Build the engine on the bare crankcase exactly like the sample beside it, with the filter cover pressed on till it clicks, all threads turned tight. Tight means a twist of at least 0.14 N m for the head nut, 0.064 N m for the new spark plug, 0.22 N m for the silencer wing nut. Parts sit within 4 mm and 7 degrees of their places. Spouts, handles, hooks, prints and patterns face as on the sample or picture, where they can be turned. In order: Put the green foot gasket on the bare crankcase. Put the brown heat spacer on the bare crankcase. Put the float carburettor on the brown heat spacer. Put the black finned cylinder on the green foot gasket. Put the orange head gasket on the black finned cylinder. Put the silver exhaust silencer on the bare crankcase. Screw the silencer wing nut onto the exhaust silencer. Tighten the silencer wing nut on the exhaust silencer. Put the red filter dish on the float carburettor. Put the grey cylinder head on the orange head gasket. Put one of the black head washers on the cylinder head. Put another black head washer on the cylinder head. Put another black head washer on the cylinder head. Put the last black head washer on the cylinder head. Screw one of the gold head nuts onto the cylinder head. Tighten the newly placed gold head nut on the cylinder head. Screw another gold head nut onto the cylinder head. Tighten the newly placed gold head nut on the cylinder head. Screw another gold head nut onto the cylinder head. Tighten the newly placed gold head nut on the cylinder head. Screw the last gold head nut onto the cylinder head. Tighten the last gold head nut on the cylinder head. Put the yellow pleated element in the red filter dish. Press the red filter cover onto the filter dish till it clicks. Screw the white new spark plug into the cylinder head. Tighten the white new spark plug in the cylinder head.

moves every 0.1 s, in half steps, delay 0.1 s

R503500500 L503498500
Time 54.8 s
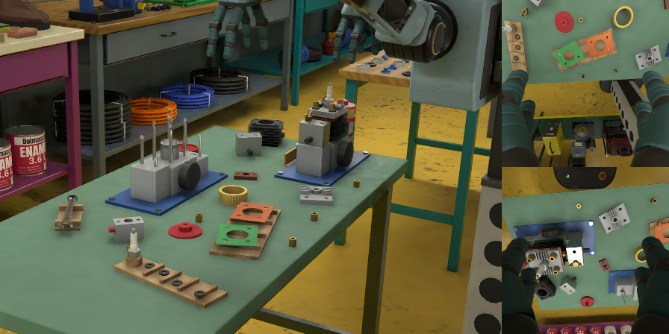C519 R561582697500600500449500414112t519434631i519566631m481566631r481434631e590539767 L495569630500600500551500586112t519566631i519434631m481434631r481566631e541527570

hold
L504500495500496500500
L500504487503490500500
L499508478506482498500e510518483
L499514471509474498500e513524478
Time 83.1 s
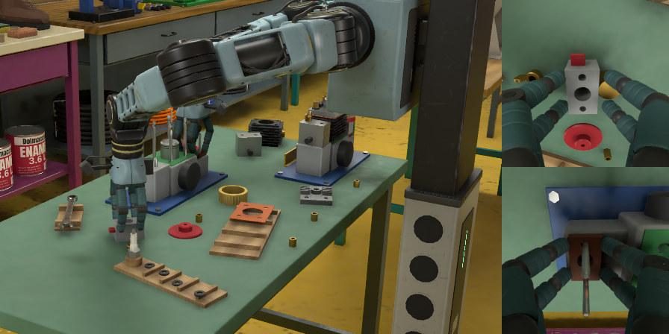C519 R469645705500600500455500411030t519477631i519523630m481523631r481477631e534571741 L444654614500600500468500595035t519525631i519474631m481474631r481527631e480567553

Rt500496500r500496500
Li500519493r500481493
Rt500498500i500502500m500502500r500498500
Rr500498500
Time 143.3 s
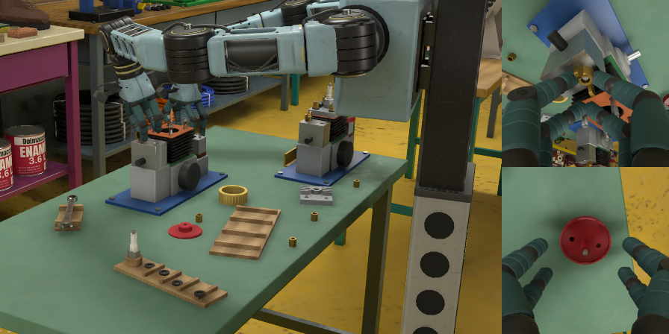C519 R459648756500600500428500569075t518454631i519546631m481546631r481454631e533571754 L447624668528596510465500594010t519513630i519487630m481495628r481506627e477567599

L502498479500652500500
L496498481500654500500
L491498482500654500500
L488498484501654502500
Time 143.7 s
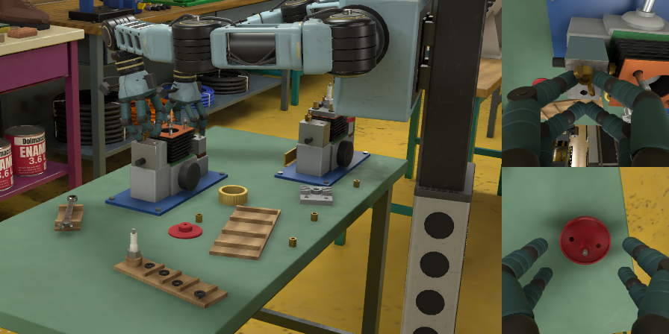C519 R459648756500600500428500569075t518454631i519546631m481546631r481454631e533571754 L447624664526596486550500587010t519513630i519487630m481495628r481506627e479565610

L486498488501652502500
L484498492501652502500
L484498495500652500500
L483498500498652501500
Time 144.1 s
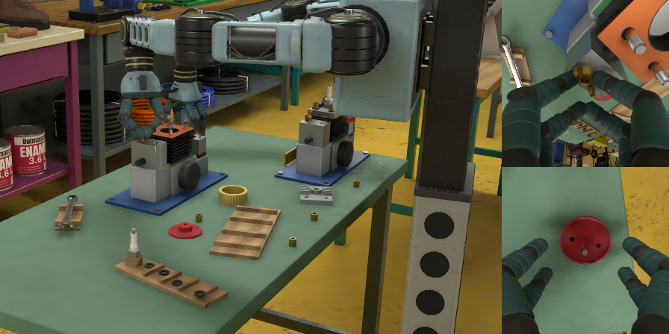C519 R459648756500600500428500569075t518454631i519546631m481546631r481454631e533571754 L444624662505596472599500517010t519513630i519487630m481495628r481506627e479563611

L484498502498652501500
L486498508500652500500
L490498510500644500500
L496498508500602500500
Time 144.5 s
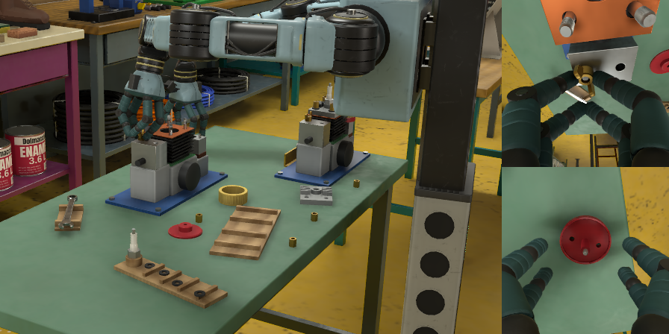C519 R459648756500600500428500569075t518454631i519546631m481546631r481454631e533571754 L441624663481596478575500434010t519513630i519487630m481495628r481506627e477560604

L498498504500556500500
Li501518492
hold
hold
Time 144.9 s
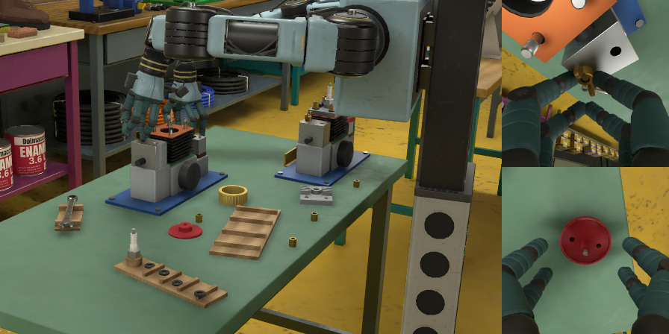C519 R459648756500600500428500569075t518454631i519546631m481546631r481454631e533571754 L440624665473596488539500408010t519513630i519487630m481495628r481506627e476559598

hold
L503490498t500495499i500509497m500505498r500495498
L503480498t500501500i500499500m500499500r500499500
L503470498t500502500i500498500m500498500r500502500
L503466498500492500500t500504500i500496500m500496500r500504500
